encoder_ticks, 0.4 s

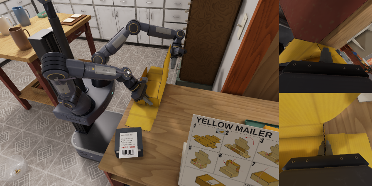R joints -1 22 26 113 -77 40 76, 523 -115 33, 64 0 -77, 0 -100 0, 3. L joints 9 46 -7 51 36 92 26, 599 204 64, -1 -79 -61, 68 -46 58, 0. Torso joints 372. Base. Camera 668 -711 710, -23 68 -70, 96 28 -5
2035,2296,2339,3335,1171,2498,2910,3,2156,2576,1967,2634,2459,3098,2341,0,372,0,0,2048

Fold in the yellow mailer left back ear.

2033,2296,2336,3339,1159,2494,2922,0,2142,2544,1995,2690,2397,2977,1907,0,371,0,0,2048
